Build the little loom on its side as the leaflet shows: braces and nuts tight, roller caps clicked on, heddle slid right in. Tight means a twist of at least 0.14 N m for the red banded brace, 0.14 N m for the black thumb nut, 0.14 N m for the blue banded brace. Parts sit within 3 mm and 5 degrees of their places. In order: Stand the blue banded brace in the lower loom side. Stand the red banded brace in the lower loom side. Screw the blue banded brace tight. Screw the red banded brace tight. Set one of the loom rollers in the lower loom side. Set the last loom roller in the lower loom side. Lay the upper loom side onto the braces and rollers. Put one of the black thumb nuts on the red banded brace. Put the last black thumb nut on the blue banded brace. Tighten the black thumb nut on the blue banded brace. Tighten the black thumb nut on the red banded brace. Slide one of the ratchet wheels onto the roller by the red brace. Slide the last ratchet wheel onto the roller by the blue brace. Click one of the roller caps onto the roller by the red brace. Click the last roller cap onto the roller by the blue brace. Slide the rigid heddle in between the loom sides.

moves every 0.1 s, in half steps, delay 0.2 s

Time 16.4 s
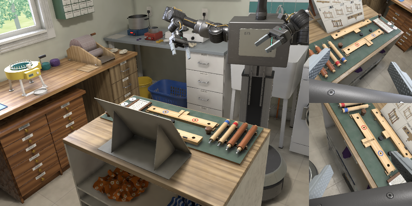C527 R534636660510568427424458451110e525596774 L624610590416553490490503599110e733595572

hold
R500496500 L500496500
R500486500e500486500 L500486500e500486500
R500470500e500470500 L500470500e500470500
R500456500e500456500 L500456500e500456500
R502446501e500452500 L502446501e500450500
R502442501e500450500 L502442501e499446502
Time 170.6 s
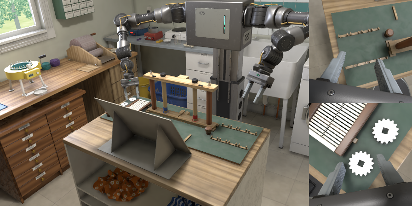C527 R453700660509589456402500481060e444596738 L600656545454585474452500587056e691577564

hold
R500498500498500499460
R500500500498500499460
R500500500500500500460
R500500500500500500460
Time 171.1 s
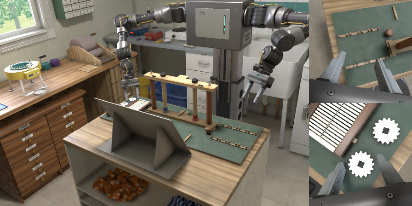C527 R453701660509589455402501481056e444597738 L600656545454585474452500587056e691577564

R500500500500500500490
R500500500500500500490
R500492503500500500490
R499482504
R503462507
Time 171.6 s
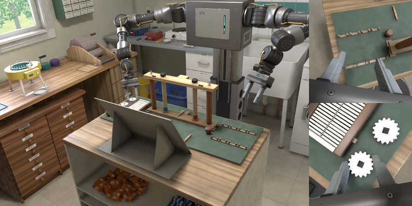C527 R453701660509589455402501482044e444597738 L600656545454585474452500587056e691577564

R511442505500498500500
R526428494500494500500
R547426480500490500500e497466498
R565426465500488500500 L501500498
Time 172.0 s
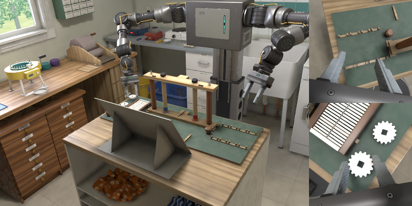C527 R454694661509589455402500481044e444594742 L600656545454585474452500587056e691577564

R576426456502488501500
R581428453503486500500
R584428452501486498500
R583428454500486500500
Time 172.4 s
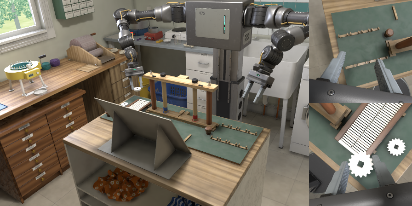C527 R465680656512589456403500475044e443588739 L600656545454585474452500587056e691577564

R581428453500486500500e496454420
R581428453500486500500e498446417
R582428451501486498500
R584426452500486500500
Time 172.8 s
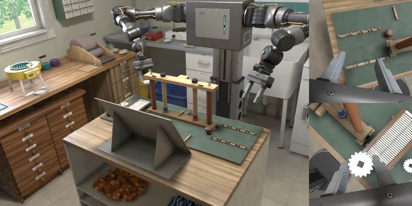C527 R481665646515589457406500466044e442581726 L600656545454585474452500587056e691577564

R583430454500486500500
R583428454500486500500
R581428453501486498500e532432412
R581428450498486499500e542428414
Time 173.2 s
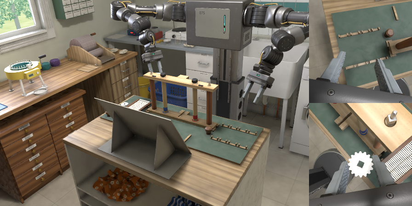C527 R498651637519589459410500457044e444570708 L600656545454585474452500587056e691577564

R579434449498486499500
R577444442500486500500
R575454433500486500500
R571468423500488500500
